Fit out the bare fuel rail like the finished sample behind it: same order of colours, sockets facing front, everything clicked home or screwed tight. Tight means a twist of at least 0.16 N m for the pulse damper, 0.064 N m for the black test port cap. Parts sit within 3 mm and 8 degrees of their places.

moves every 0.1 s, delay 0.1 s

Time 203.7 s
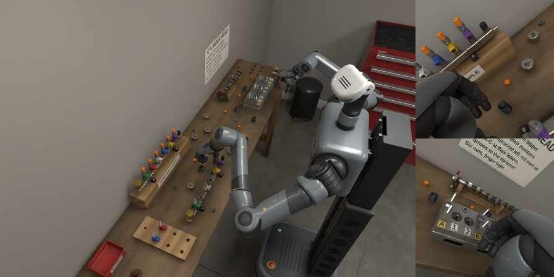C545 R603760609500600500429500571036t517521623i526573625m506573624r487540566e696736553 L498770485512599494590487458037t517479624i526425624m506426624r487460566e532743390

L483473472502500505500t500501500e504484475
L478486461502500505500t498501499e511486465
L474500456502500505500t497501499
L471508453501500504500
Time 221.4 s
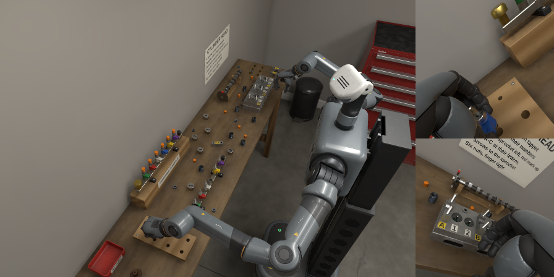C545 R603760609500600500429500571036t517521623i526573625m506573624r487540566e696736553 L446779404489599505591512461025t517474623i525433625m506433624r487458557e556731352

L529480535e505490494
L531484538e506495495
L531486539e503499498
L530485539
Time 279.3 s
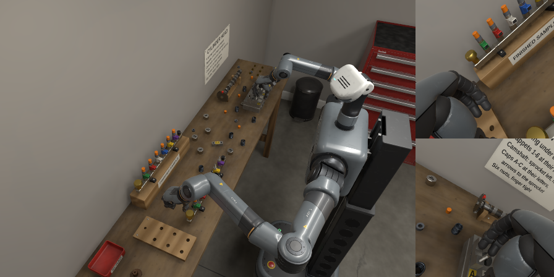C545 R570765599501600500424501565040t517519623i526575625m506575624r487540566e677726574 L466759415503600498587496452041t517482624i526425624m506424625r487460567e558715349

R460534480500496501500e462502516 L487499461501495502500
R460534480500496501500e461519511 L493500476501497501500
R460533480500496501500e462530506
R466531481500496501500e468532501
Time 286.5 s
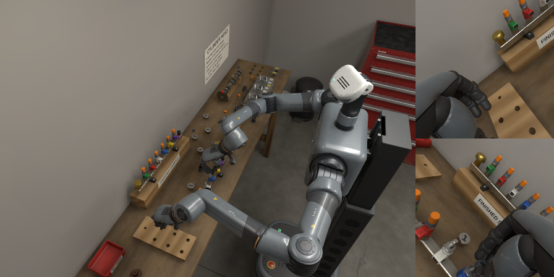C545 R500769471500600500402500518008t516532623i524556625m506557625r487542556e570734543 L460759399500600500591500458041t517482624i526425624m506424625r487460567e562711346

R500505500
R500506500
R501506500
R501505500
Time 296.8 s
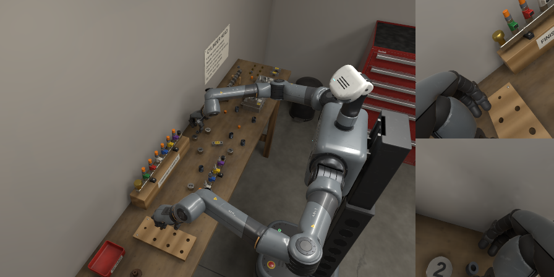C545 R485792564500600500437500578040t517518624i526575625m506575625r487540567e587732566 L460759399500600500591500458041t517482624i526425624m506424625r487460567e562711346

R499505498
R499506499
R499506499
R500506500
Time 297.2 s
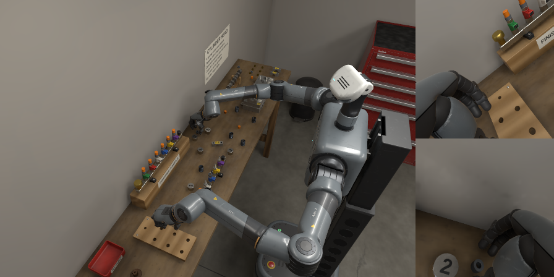C545 R484794563500600499437500578040t517518624i526575625m506575625r487540567e586733566 L460759399500600500591500458041t517482624i526425624m506424625r487460567e562711346

R500505500
R500505500
R500505500
R500505500
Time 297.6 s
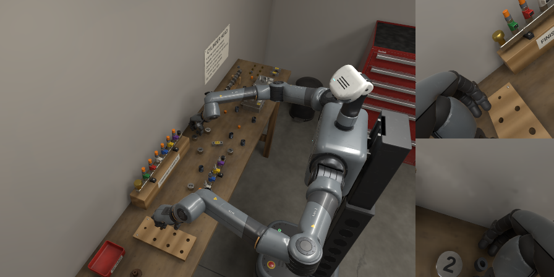C545 R484796563500600499437500578040t517518624i526575625m506575625r487540567e586734565 L460759399500600500591500458041t517482624i526425624m506424625r487460567e562711346

R500500500
hold
hold
hold
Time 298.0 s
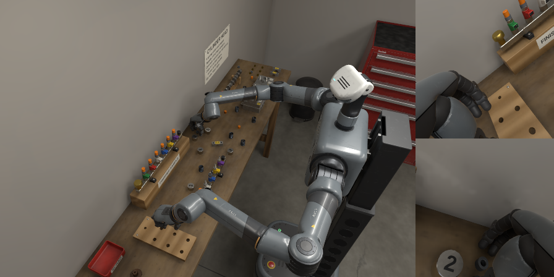C545 R484797563500600499437500578040t517518623i526575625m506575624r487540567e586734565 L460759399500600500591500458041t517482624i526425624m506424625r487460567e562711346

hold
hold
R500500500501500500500t500506500i500496500m500496500
R500501500i500495500m500495500
Rt500506500i500495500m500495500
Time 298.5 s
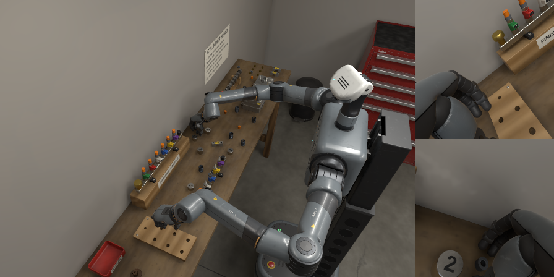C545 R484796563500600500437500578036t517521624i526573625m506573625r487540567e586734565 L460759399500600500591500458041t517482624i526425624m506424625r487460567e562711346

Rt500505500i500495500m500495500
Rt500505500i500495500m500495500
Rt500505500i500495500m500495500
Rt501505500i500495500m500495500
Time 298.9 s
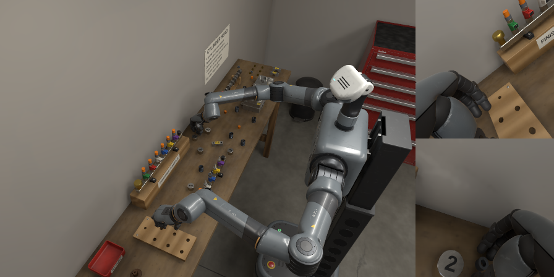C545 R484796563500600500437500578024t516525624i525566625m506566625r487540567e586733565 L461759399500600500591500458041t517482624i526425624m506424625r487460567e562711346

Rt501506500i500495500m500495500
Rt500506500i500495500m500495500
Rt500507500i500495500m500495500
Rt500507499i499495500m500495500
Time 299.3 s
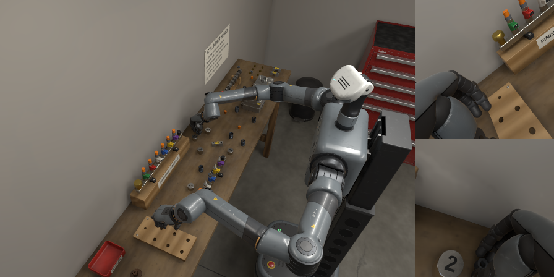C545 R484796563500600500437500578015t516529624i525561625m506560625r487540567e586733565 L461759399500600500591500458041t517482624i526425624m506424625r487460567e562711346

Ri499495500m500495500
Ri500499500m500499500
Rt501512497i500496498m500496498r500500499
Rt502519494i499493497m500493496r500500497
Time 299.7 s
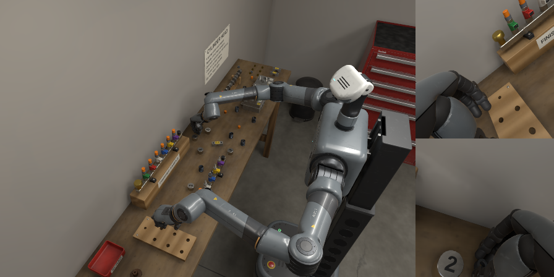C545 R484796563500600500437500578011t516531624i524558625m506558625r487540567e586733565 L460759399500600500591500458041t517482624i526425624m506424625r487460567e562711346

Rt503523492i499490496m500490495
Rr500500497
Rt502521493m500490495r500500497
R500499501t502520493r500500497
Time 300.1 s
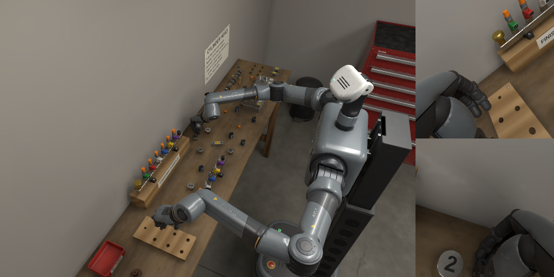C545 R484796563500600500437500578008t517533624i524557625m506558625r487540562e586733565 L460759399500600500591500458041t517482624i526425624m506424625r487460567e562711346

R501484500r500500497
R501468496500499500500
R502461484500494500500r500501497
R504465471500489500500
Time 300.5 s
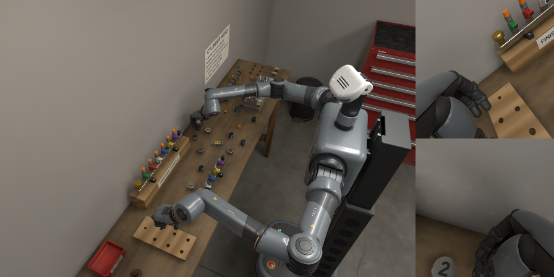C545 R484788562500600500436500577008t517533624i524557625m506558625r487540559e586731566 L460759399500600500591500458041t517482624i526425624m506424625r487460567e562711346

R506476459500487500500
R507486452500487499500r500501499
R507491448500487499500e496503495
R507492449500486500500
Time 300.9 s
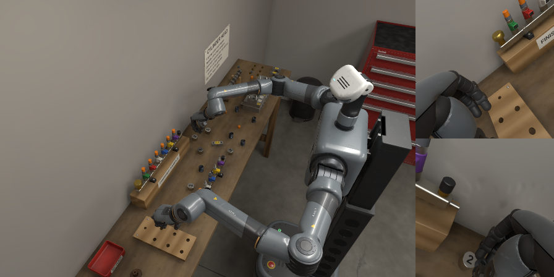C545 R486778543500600501422500563008t517533624i524557625m506558625r487542557e586727568 L460759399500600500591500458041t517482624i526425624m506424625r487460567e562711346

R507492449500486500500
R507491449500487500500
R507490449500487500500
R507491449499486499500
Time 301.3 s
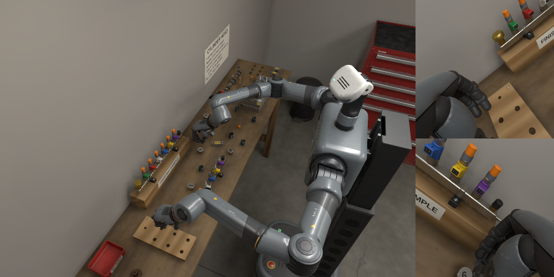C545 R489774518499600501410499543008t517533624i524557625m506558625r487542557e581727563 L460759399500600500591500458041t517482624i526425624m506424625r487460567e562711346

R507491449500486499500
R506491449500487500500e487501483
R507491449500487500500e487502481
R507491449499486500500
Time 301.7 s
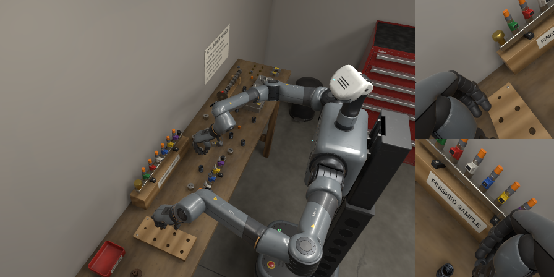C545 R491770496500600501403500524008t517533624i524557625m506558625r487542557e575727556 L460759399500600500591500458041t517482624i526425624m506424625r487460567e562711346

R507491449499486500500
R506492450500487500500
R507493449500487500500
R507496451500487500500e488500474
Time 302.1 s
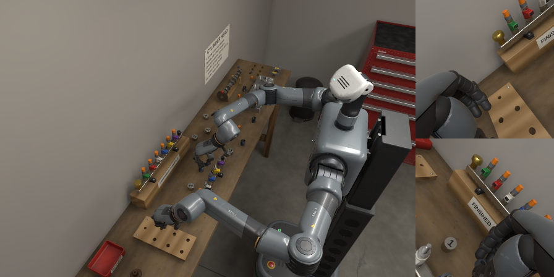C545 R493766473500600501400500504008t517533624i524557625m506558625r487542557e569725545 L460759399500600500591500458041t517482624i526425624m506424625r487460567e562711346

R505501459500489500500e491504476
R504505469499492500500
R503504484
R501502496
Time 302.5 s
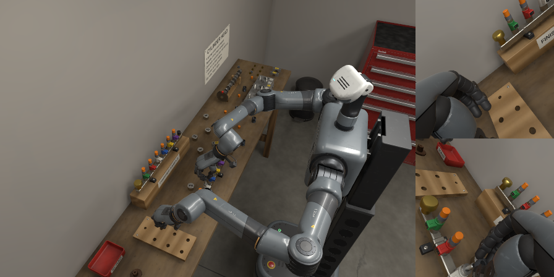C545 R495767460500600500400500492008t517533624i524557625m506558625r487542557e566726538 L460759399500600500591500458041t517482624i526425624m506424625r487460567e562711346

hold
hold
R500500500
R500502500
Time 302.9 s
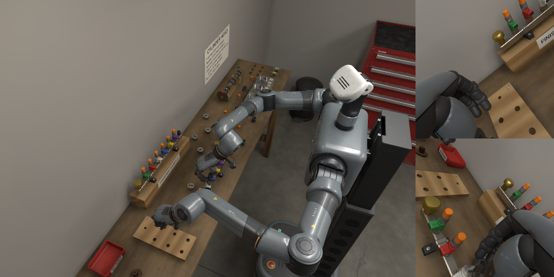C545 R495768459500600500400500492008t517533624i524557625m506558625r487542557e566726538 L460759399500600500591500458041t517482624i526425624m506424625r487460567e562711346

R499504500
R499506500
R500506500
R501506500t501520493m500489494r500501499
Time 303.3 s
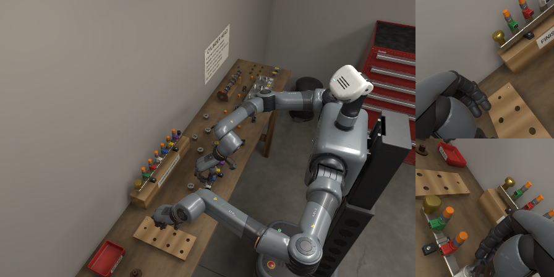C545 R494770459500600500400500492008t517533624i524557625m506558625r487542557e566727537 L460759399500600500591500458041t517482624i526425624m506424625r487460567e562711346

R501505500
R500505500
R500505500
R500505501
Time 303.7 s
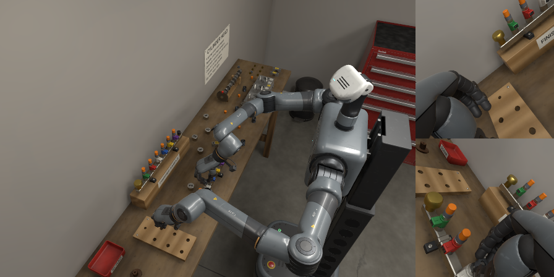C545 R494772459500600500400500492008t516533624i524557624m506558624r486543556e566728537 L460759399500600500591500458041t517482624i526425624m506424625r487460567e562711346

R500506501
R500506500
R500506500
R500506501
